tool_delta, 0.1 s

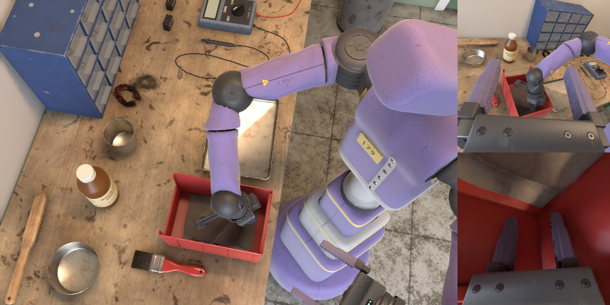R 39 1054 286, 28 95 15, -44 -1 90, 34. L 116 665 93, -81 7 58, 57 -14 81, 68. Camera 1110, -1 92 39, 100 1 0

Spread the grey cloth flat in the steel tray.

R505500524500497499500 L500500500500500500500
